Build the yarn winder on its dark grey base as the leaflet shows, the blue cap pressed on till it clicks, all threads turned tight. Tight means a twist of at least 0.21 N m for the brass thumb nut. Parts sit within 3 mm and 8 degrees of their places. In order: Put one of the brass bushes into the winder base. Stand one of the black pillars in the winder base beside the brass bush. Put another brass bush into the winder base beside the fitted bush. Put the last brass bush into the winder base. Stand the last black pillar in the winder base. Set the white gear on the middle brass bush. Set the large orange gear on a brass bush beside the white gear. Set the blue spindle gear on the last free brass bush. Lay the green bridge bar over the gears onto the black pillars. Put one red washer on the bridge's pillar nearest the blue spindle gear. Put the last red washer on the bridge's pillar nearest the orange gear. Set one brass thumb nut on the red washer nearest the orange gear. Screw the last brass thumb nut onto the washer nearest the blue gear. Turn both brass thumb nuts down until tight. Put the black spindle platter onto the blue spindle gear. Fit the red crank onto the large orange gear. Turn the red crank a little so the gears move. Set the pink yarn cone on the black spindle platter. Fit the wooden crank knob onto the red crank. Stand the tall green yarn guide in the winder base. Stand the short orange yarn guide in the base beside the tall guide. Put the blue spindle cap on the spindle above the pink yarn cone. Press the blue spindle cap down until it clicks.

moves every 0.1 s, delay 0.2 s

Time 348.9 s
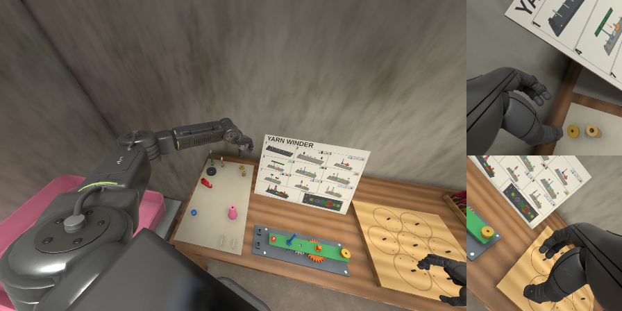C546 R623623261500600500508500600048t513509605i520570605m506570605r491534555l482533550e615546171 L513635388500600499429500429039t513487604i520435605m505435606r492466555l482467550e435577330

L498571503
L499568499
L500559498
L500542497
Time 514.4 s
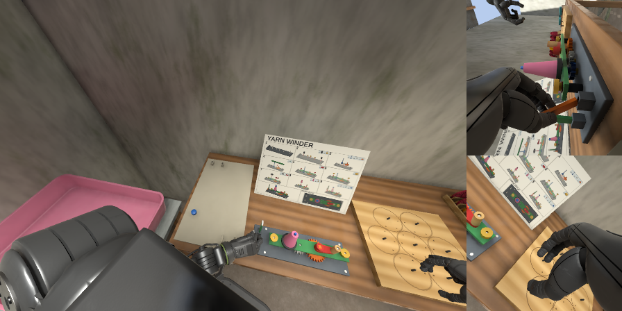C546 R623622261500600500507500600034t512516604i520562605m505562605r491534555l482533550e615545172 L520658296542559569410539521002t513468604i520454605m506454606r492464547l482465543e416617243

L506500494512498516500
L506500494512498516500
L506501494512499515500
L506502494511499514500
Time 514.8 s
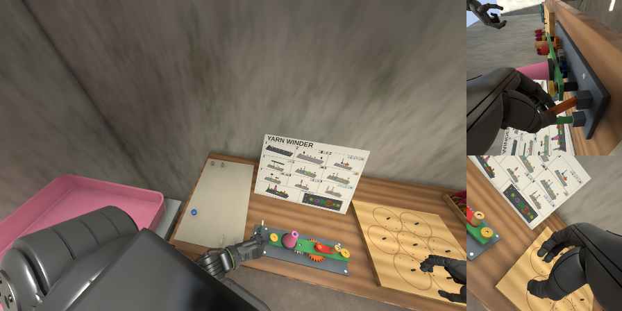C546 R623622261500600500507500600034t512516604i520562605m505562605r491534555l482533550e615545172 L521658295531556577405521522002t513468604i520454605m506454606r492464547l482465543e421618236

L506503495510499512500
L504503496507499510500
L503502497
L501501498502500503500
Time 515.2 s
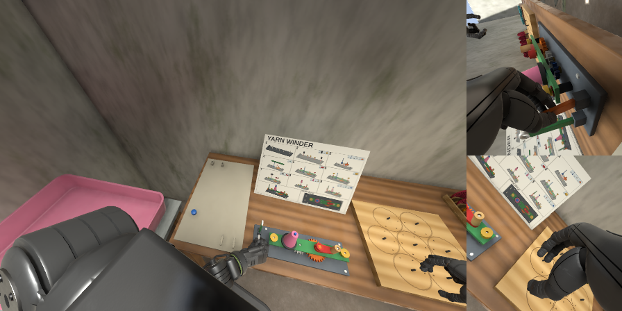C546 R623622261500600500507500600034t512516604i520562605m505562605r491534555l482533550e615545172 L523658293522551583403505523002t513468604i520454605m506454606r492464547l482465543e427619230

hold
L499500500
hold
hold
L499501500
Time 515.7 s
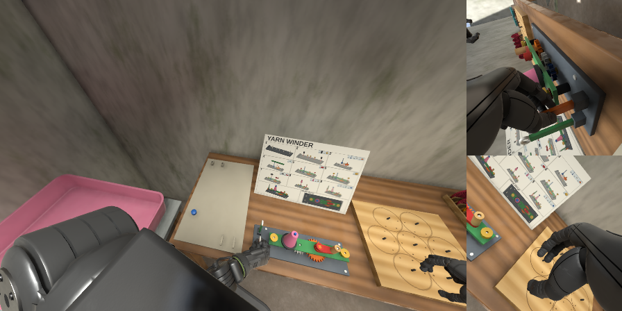C546 R623622261500600500507500600034t512516604i520562605m505562605r491534555l482533550e615545172 L524659293521550584403502523002t513468604i520454605m506454606r492464547l482465543e428619229

L500503499
L500505499501499500500
L500507499
L499508500
L499507500
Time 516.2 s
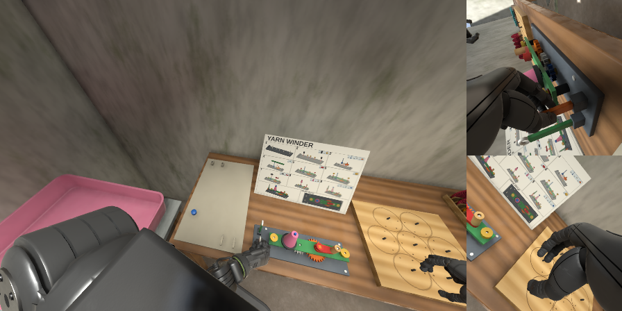C546 R623622261500600500507500600034t512516604i520562605m505562605r491534555l482533550e615545172 L524660293521549585403502523002t513468604i520454605m506454606r492464547l482465543e429618228

L499506500
hold
hold
hold
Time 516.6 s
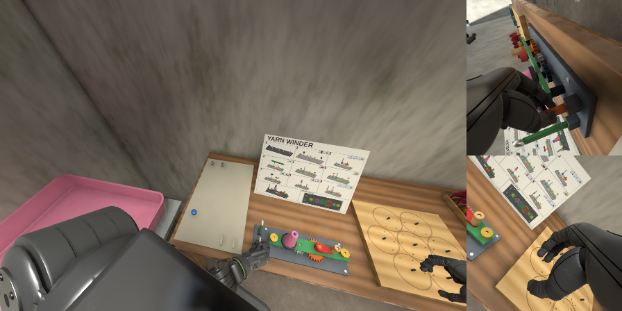C546 R623622261500600500507500600034t512516604i520562605m505562605r491534555l482533550e615545172 L524662293520549585402502522002t513468604i520454605m506454606r492464547l482465543e430618227

Lt500489497i499504499m499505498
Lt500496499i500502500m500502499
Lt501500500i500499500m500499500
Lt500501500
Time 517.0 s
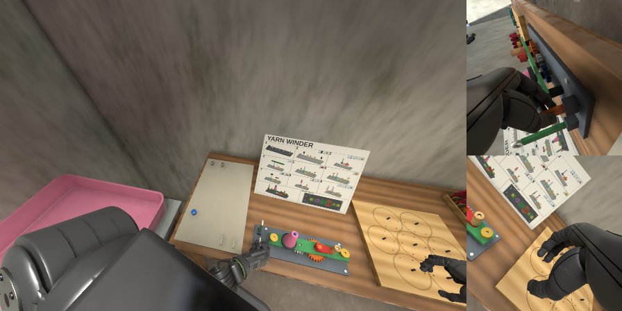C546 R623622261500600500507500600034t512516604i520562605m505562605r491534555l482533550e615545172 L524662293520549585402502522003t513469605i520454606m506454606r492464547l482465543e430618227

Lt500502500i500498500m500498500
Lt500502500i500497500m500498500
Lt500504500i500495500m500495500
Lm500495500r500501501l500501503
Lr500502505
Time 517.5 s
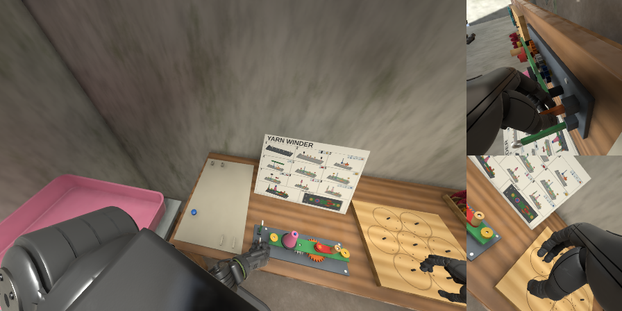C546 R623622261500600500507500600034t512516604i520562605m505562605r491534555l482533550e615545172 L524662293520549585402502522008t513471605i520451606m506451606r492464547l482465543e430618227

L499500500r500501504l501502505
Lr500501506
Ll500500502
L499499500r500500504l500500502
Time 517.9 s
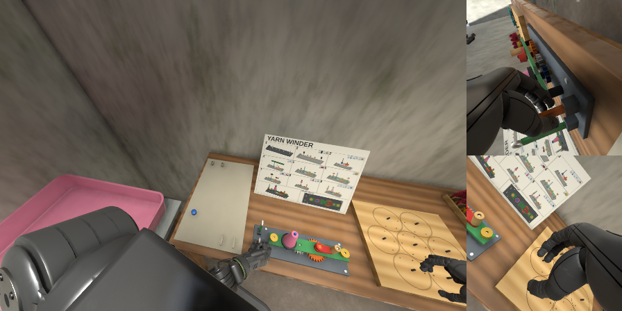C546 R623622261500600500507500600034t512516604i520562605m505562605r491534555l482533550e615545172 L524662293520549585402502522014t513474605i520448606m506447606r492466551l482467547e430618227

L499489500r500500502
L499475500
L499457500e489497504
L498444501e486497507
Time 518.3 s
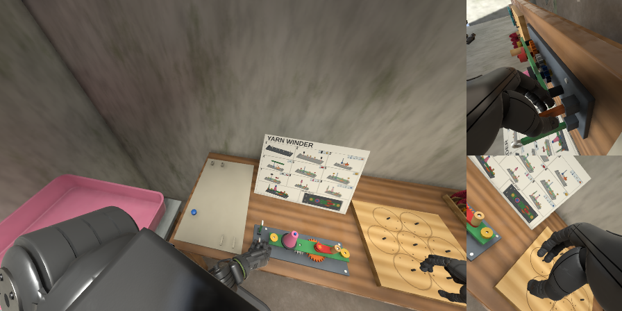C546 R623622261500600500507500600034t512516604i520562605m505562605r491534555l482533550e615545172 L524661293520549585402502522015t513474605i520448606m506447606r492466555l482467550e429618228

L491446504497503500500t500506500i500494500m499495500e477499523
L482458509493507501500t500510500i500490500m499491500
L472476514489512503500m500492499
L465492518486515504500m500495499
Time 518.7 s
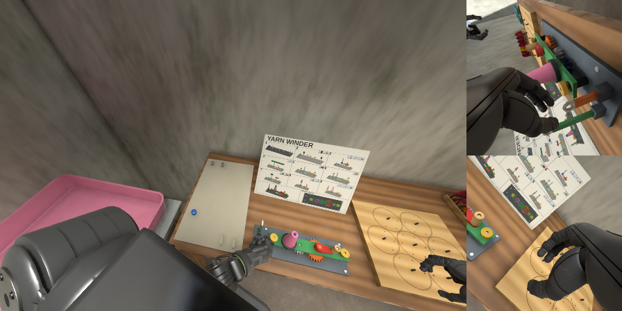C546 R623622262500600500507500600034t512516604i520562605m505562605r491534555l482533550e615545172 L523646293521550584403502523020t513477605i520445606m505444606r492466555l482467550e422618234

L460502521485517506500
L458507522484517507500m500499500
L457509523484518508500
L458509522484518509500
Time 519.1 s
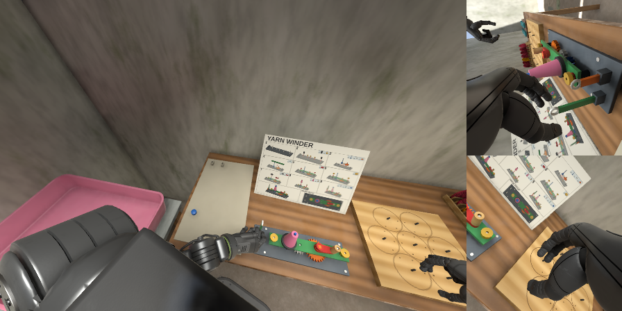C546 R623622261500600500507500600034t512516604i520562605m505562605r491534555l482533550e615545172 L513643298531562572408502538034t513484605i520438606m505438605r492466555l482467550e405612261

L457510523485518510500
L457511523485517511500
L456512525485517512500
L455512526486516512500
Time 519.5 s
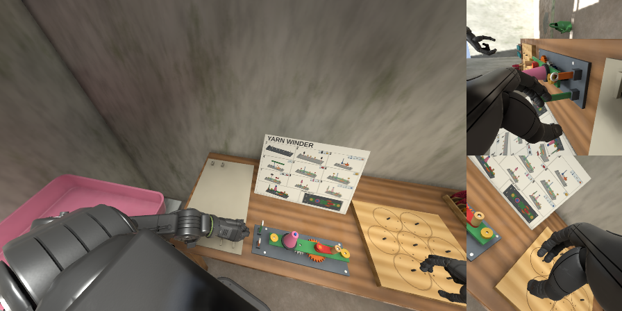C546 R623622261500600500507500600034t512516604i520562605m505562605r491534555l482533550e615545172 L501646304537576553417502556034t513484605i520438606m505437605r492466555l482467550e395590289

L455512527487515513500
L457511525487516512500
L460511522487517512500
L462511520487518512500
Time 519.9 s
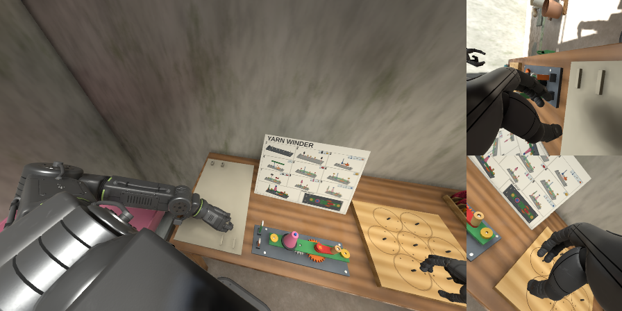C546 R623622261500600500507500600034t512516604i520562605m505562605r491534555l482533550e615545172 L487651311533587535428500569034t513484605i520438606m505437605r492466555l482467550e394573302

L463512520488518513500
L463514520489518514500
L463516520490518516500
L463517519491518516500
